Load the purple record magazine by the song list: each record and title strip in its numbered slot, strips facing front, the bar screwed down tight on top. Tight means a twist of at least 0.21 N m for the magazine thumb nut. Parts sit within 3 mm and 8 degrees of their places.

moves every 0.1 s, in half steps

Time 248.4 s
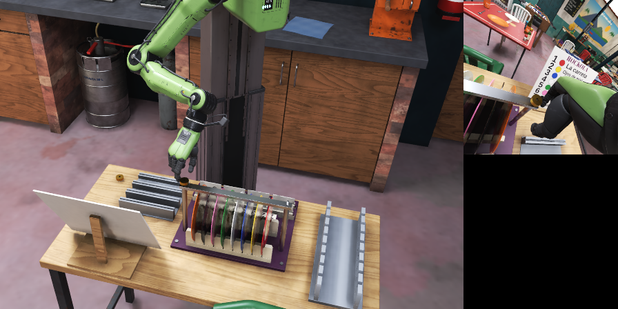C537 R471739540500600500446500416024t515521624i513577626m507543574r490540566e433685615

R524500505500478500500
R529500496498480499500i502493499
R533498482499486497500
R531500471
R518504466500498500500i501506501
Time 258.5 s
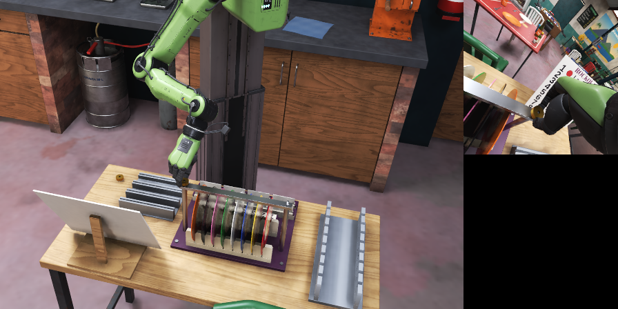C537 R470739532489599506456501410008t515531624i515563625m507545563r489543555e439689609

R510498494495508496500
R510498494495508496500
R510498494497508496500
R509498491497508496500
R509498491496508494500
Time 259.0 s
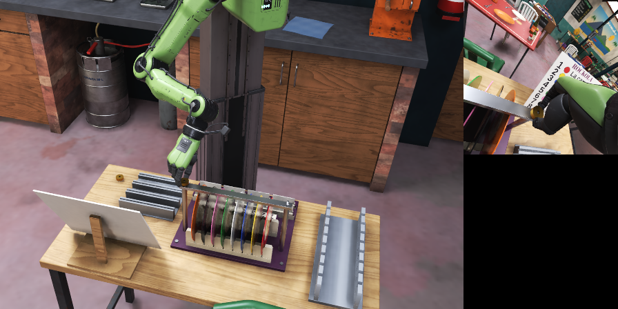C537 R470739532492600506449501414008t515531624i515563625m507545563r489543555e440689609

R510498494496508494500
R508498493496508494500
R509498491495508496500
R509498491495508496500
R509498491495508496500
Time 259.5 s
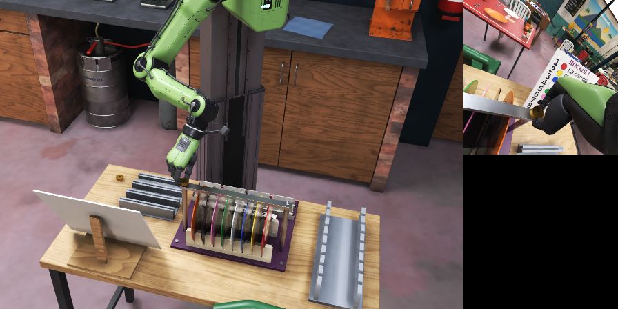C537 R470739532495600504443500418008t515531624i515563625m507545563r489543555e440689609

R509498491496508494500
R509498491496508494500
R509498491495506496500
hold
hold
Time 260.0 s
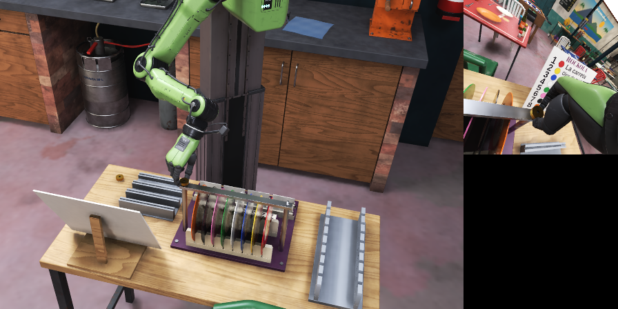C537 R470739532498600502438500421008t515531624i515563625m507545563r489543555e439689609

R504502497500500500500
hold
hold
Rt506531486
R506500492t505527489i505474489
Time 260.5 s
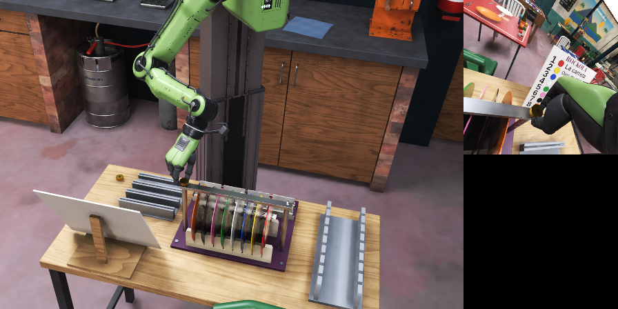C537 R469740533498600502438500421007t519532624i515563625m507545563r489543555e439689610

R508498488t502512497i502489497
R510496487497500496500t500499500i500501500
R510496487t500499500i500502500
Rt502498500i500503500
Rt502498499i500503499
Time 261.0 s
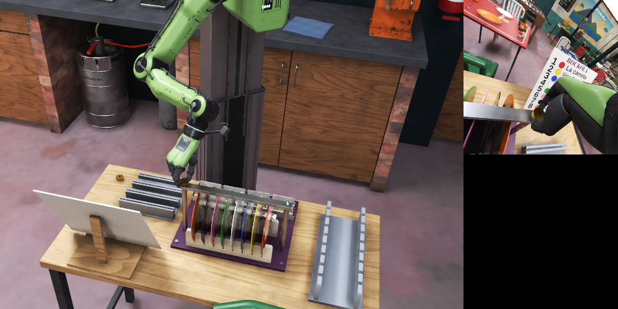C537 R471739531499600501438500421015t517526625i515567625m507545563r489543555e440689609

R504500497500500500500t501492499i500509500m500499504r500498504
Rt499491499i500509500m500498507r501497506
Rt498493500i500505500m500498507r501498508
Rt498498500i500501500m499499507
Rr500500504
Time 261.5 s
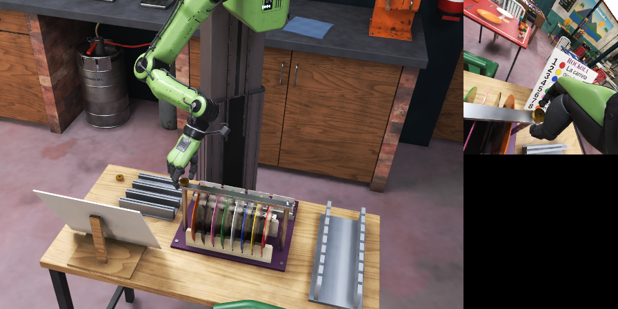C537 R471739531499600501438500421026t516518624i515575625m506543571r490541563e440690609

Rt499501501m500500504r500500503
hold
R499498502
R499494502
R500490500501500503500
R502486501505500504500
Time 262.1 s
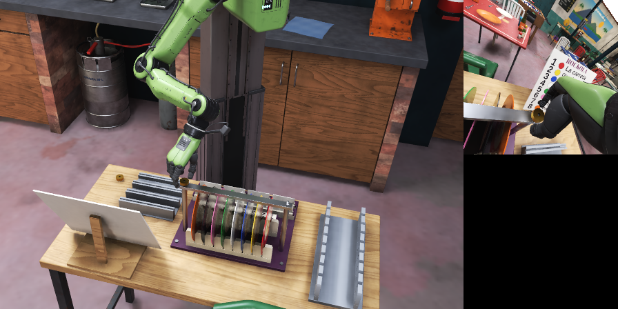C537 R471738531498600501438500421025t515519625i515575625m507543574r490540566e440689609

R503490499
R503496499
R500498500
R500498500500500500500
hold
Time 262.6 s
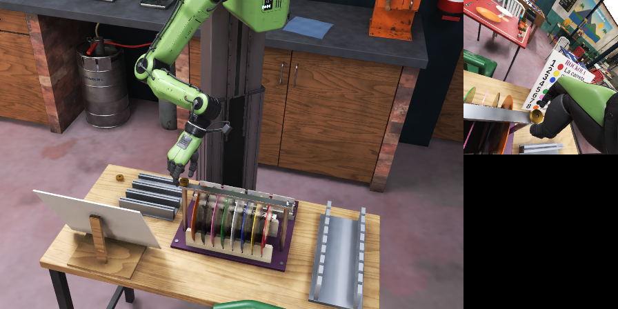C537 R471737531496600503438500421025t515519625i515575625m507543574r490540566e440690608

R500500500
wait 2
R500498500
R500484500499500502500
R501470503498502504500
R484482521498508504500
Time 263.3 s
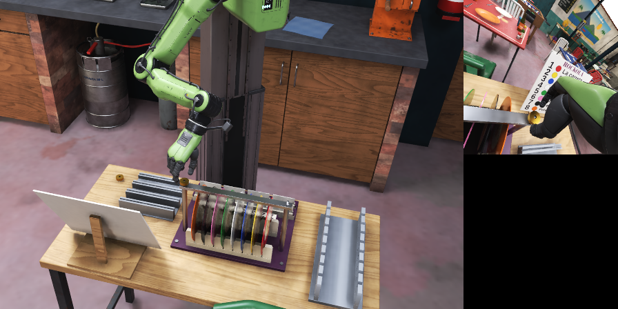C537 R471733531495600502438499422025t515519625i515575625m507543574r490540566e440689607

R460506543498514504500
R439530560498520504500
R427546572499524502500
R423556579499528502500
R422558581500528500500
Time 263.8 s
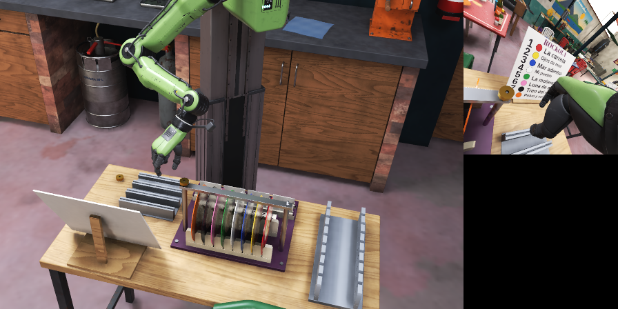C537 R457740545493600502426496433025t515519625i515575625m507543574r490540566e427680617

R420560582500528500500
R419562583500528500500
R419562583499528497500
R419560583499526497500
R419560583499526497500
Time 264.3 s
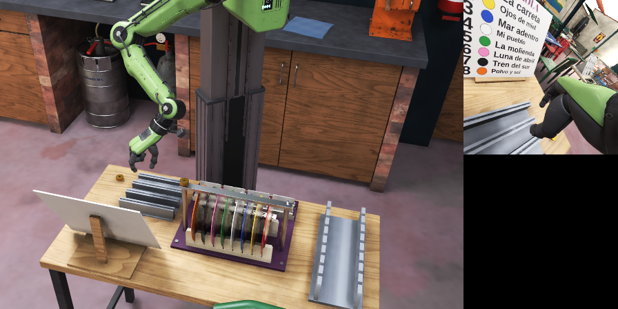C537 R432759570495600503410497457025t515519625i515575625m507543574r490540566e419670628

R419562583497528496500
R424560581497528496500
R429558575497528496500
R439554564497524496500
R451546552497520496500
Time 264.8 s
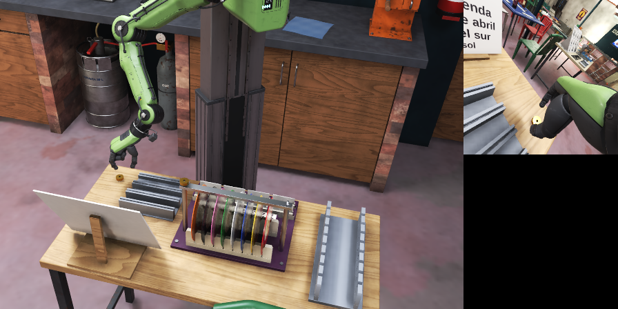C537 R412775590499600501402500481025t515519625i515575625m507543574r490540566e419669638

R471542533498518499500
R490538513500514500500
R501524503500508500500
R503508499
hold
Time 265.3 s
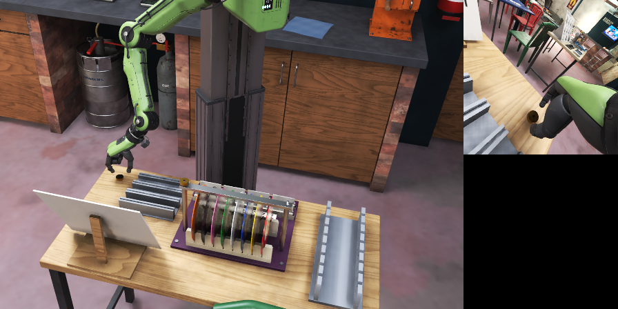C537 R408783595500600500400500491025t515519625i515575625m507543574r490540566e424675640

hold
R500500500
hold
R498502499
R494510499500502500500
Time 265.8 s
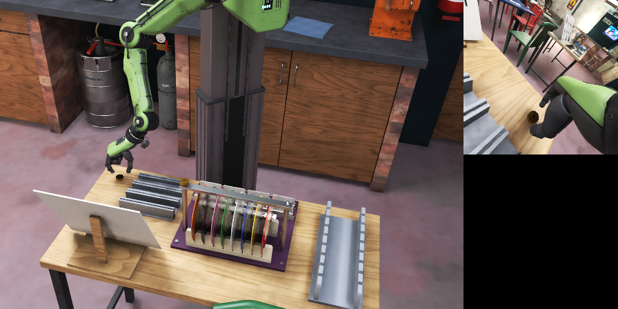C537 R408783595500600500400500491025t515519625i515575625m507543574r490540566e424675639

R492520498500506500500
R496526498500508500500
R498526499502508501500
R500522500502508501500
R500514500
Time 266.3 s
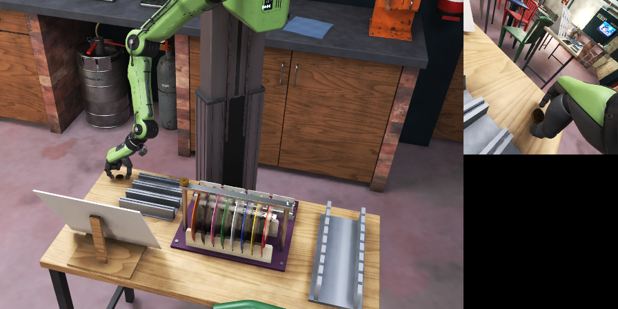C537 R407789594500600500400500498025t515519625i515575625m507543574r490540566e429681638

R500506500
hold
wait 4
R498500499
hold
hold
